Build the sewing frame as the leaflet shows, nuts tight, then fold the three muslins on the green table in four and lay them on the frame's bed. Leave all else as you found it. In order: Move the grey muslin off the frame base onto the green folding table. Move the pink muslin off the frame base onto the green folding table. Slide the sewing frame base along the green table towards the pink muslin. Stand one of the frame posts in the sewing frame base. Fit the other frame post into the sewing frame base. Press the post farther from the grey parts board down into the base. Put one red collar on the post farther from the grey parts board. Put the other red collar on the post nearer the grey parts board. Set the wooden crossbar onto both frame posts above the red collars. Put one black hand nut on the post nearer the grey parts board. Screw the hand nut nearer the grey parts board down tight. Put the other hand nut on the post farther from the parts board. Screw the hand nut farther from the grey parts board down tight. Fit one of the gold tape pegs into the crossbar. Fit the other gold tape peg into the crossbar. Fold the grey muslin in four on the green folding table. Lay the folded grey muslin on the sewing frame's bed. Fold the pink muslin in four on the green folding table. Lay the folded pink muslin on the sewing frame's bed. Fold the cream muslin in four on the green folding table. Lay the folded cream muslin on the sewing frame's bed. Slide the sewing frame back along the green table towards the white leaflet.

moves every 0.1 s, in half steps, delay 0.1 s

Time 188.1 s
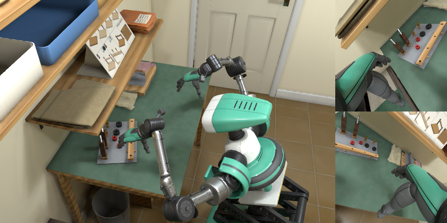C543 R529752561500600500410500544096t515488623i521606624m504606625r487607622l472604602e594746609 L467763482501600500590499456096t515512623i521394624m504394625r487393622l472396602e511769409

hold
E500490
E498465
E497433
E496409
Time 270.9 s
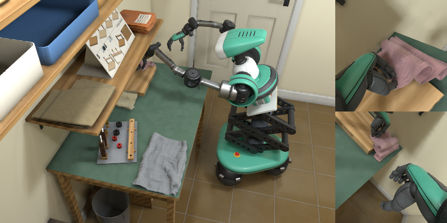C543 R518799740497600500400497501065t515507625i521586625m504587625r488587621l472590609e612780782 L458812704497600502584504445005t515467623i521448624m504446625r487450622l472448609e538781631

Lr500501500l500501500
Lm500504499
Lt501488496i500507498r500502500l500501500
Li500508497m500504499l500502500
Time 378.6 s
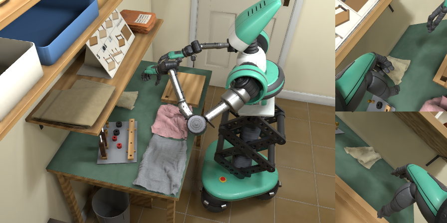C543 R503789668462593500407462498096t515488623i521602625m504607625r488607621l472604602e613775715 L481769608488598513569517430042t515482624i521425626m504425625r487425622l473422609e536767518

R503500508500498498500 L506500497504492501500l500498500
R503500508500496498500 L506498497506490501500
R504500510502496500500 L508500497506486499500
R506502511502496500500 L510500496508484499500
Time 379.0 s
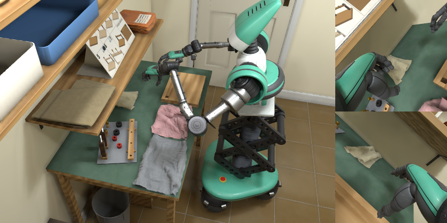C543 R504789669463593499407463497096t515488623i521602625m504607625r488607621l472604602e614774716 L482769608486598515573520435046t515484624i521422626m504422625r487422622l472420609e537768517

R506502513500494500500 L509500494508482501500
R506502515500494498500 L509500493511480502500
R507502517502494498500 L509500491512478502500
R507504517502492498500 L510500488512476500500
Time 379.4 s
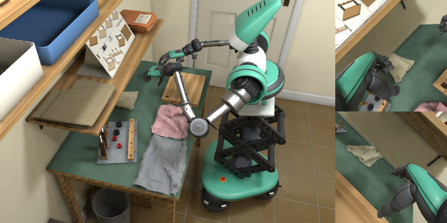C543 R505790672464593498407464493096t515488623i521602625m504607625r488607621l472604602e617771718 L484769607484597519581524446046t515484624i521422626m504422625r487422622l472420609e539770515

R507504519500492498500 L510502486512474500500
R507504521500492498500 L510502486514474500500
R507504521500492498500 L508502485514474500500
R507504519502492498500 L505502483512472502500
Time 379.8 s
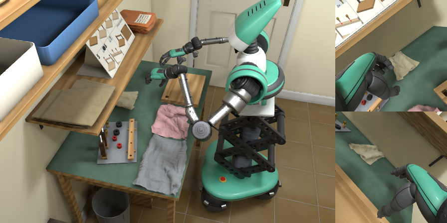C543 R507791676465594497407465488096t515488623i521602625m504607625r488607621l472604602e620766720 L486769604480595525589528464046t515484624i521422626m504422625r487422622l472420609e543773513

R507502519502492498500 L505502483512472502500
R509502519502494498500 L505504481512474500500
R509504521500494498500 L505502479514474500500
R507504519500492498500 L502504477514472500500
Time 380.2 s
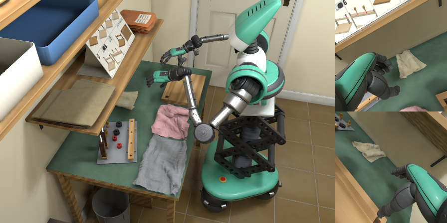C543 R508792680467594496407467482096t515488623i521602625m504607625r488607621l472604602e623761723 L486770601474592529594531485046t515484624i521422626m504422625r487422622l472420609e546776512

R507504519502492498500 L503504479514472502500
R507504521502492498500 L502504477512474502500
R507504521500492498500 L502504477512474500500
R507502519500492498500 L500504474512472500500
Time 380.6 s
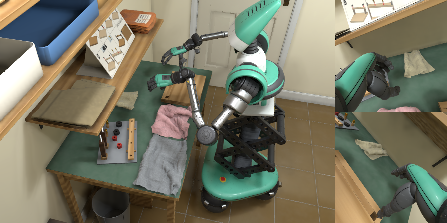C543 R510793684469595495408469477096t515488623i521603625m504607625r488607621l472604602e625756724 L487771596467589533594532507046t515484624i521422626m504422625r487422622l472420609e549780512

R509504519502492498500 L498504474514472500500
R507504519502492498500 L498504474514474502500e512508496
R507504521502492498500 L498504472512474502500
R507504521500494498500 L498506472512474500500
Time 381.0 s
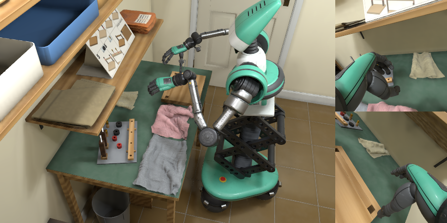C543 R511794688471595493409470471096t515488623i521603625m504607625r488607621l472604602e627752725 L486771591461585534591530528046t515484624i521422626m504422625r487422622l472420609e552782511

R507504521500494498500 L497506470512472500500
R509504519502492498500 L497506470514472500500
R507502519502492498500 L495506470514472502500
R507502519502492498500 L495506468512474502500
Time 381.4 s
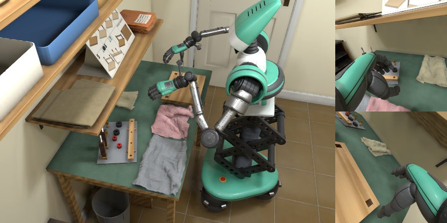C543 R513794692473596492410472467096t515488623i521603625m504607625r488607621l472604602e629749726 L485773585454582534583527548046t515484624i521422626m504422625r487422622l472420609e555785512

R507504519500492498500 L495506468512474500500
R507504521500492498500 L495506466512472500500
R507504521502492500500 L493506467514472500500e507506503
R507504521502494498500 L493506467514472502500
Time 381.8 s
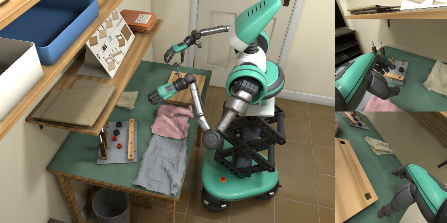C543 R515795696474596491412473461096t515488623i521603625m504607625r488607621l472604602e629748726 L484774578447579532572522566046t515484624i521422626m504422625r487422622l472420609e557787513

R509504519502494498500 L492508465512472502500
R507504519502492498500 L492510465512474500500
R507502519500492498500 L490508465512474500500
R507502521500492498500 L492506465514472500500
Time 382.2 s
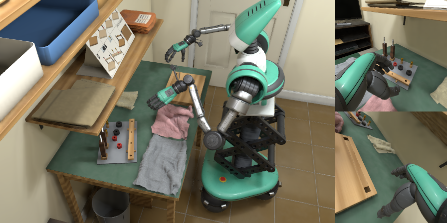C543 R516796700476597491414474456096t515488623i521603625m504607625r488607621l472604602e630746726 L482776570441576528558515580046t515484624i521422626m504422625r487422622l472420609e559789513

R507504521502492498500 L492506465514472502500
R507504519502492498500 L490508463514472502500
R509504517502492498500 L490508463512472502500
R509504519502492498500 L490508463512474502500e503504504
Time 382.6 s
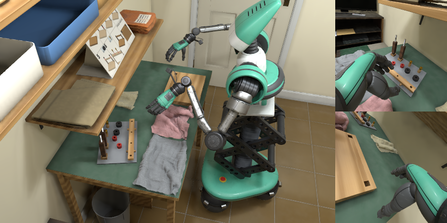C543 R518797704478597490416476451096t515488623i521603625m504607625r488607621l472604602e630747726 L480777563435573523540507591046t515484624i521422626m504422625r487422622l472420609e561791515

R507504521500492498500 L490510461511478506500e511502492
R507504521500492498500 L489510455508480511500
R507502519502494498500 L486514448504484515500
R507502519502494498500 L478516439503486520500
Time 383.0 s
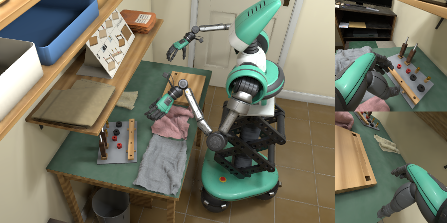C543 R520798708480597489419477446096t515488623i521603625m504607625r488607621l472604602e630748726 L478779554429568517524501597046t515484624i521422626m504422625r487422622l472420609e563792514

R507502519502492498500 L473520431501488522500
R507504519500492498500 L470522426501488522500e541492463
R507504519500492498500 L465526422501486522500e535490466
R507504519502492498500 L462526423503486522500e528492475
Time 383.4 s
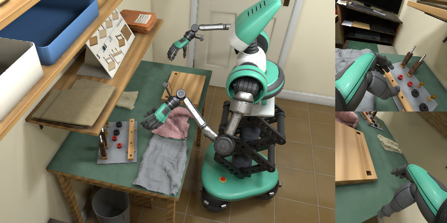C543 R521799712482598488421479442096t515488623i521604625m504607625r488607621l472604602e629749726 L472783540419557511515502599046t515484624i521422626m504422625r487422622l472420609e572792508

R507504519502492498500 L460526425503486522500e522498486
R509504519502492498500 L459526430503488522500e515500494
R509504519502492498500 L457526436501488520500e506504501
R507502519502494498500 L459524446501488520500e497506509
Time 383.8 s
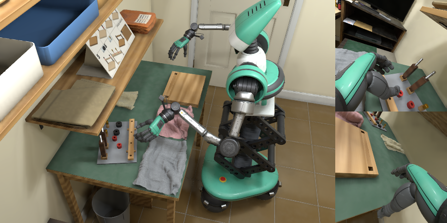C543 R523800716484598488425480437096t515488623i521604625m504607625r488607621l472604602e628751726 L463788524410544504505501600046t515484624i521422626m504422625r487422622l472420609e576791504

R505504517502494498500 L463522459503488520500e490508514
R504504515500494498500 L467520473503490518500
R506504515500494498500 L467516483502492512500
R506502513502494498500 L464512490499496506500
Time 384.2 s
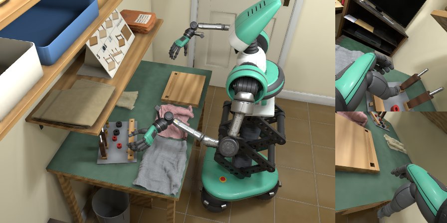C543 R524800720486598488427481434096t515488623i521604625m504607625r488607621l472604602e627752725 L455793515405531497497500600046t515484624i521422626m504422625r487422622l472420609e575792506

R504502512 L463508496499500504500
R503502508500496500500 L465508499
R503500506500498500500 L472506500500500502500
R503500506 L478504501
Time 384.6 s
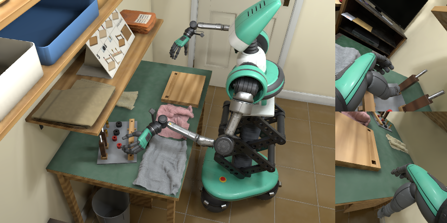C543 R525801722487598488430482431096t515488623i521604625m504607625r488607621l472604602e626754725 L448795513404527496496500600046t515484624i521422626m504422625r487422622l472420609e570793510

L488502502500500502500
hold
hold
hold
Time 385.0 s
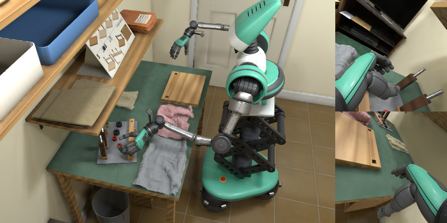C543 R525801723488598488430483431096t515488623i521604625m504607625r488607621l472604602e626754725 L445796514404526496496500600046t515484624i521422626m504422625r487422622l472420609e568793512

hold
hold
R500498500
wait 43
L492500499
L484502499e484494502
L473504496
L467506495
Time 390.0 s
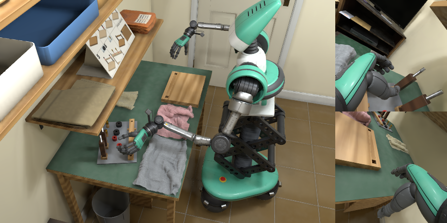C543 R525801723487598488430483431096t515488623i521604625m504607625r488607621l472604602e626754725 L443796514404526496496500600046t515484624i521422626m504422625r487422622l472420609e566792512

L463508496
L463506496
L463504498
L463502498
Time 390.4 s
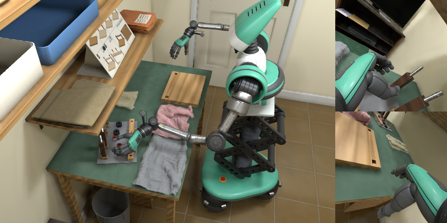C543 R525801723488598488430483431096t515488623i521604625m504607625r488607621l472604602e626754725 L436797513404526496496500600046t515484624i521422626m504422625r487422622l472420609e561791515

L463502498
L463502496
L463502496
L463500498
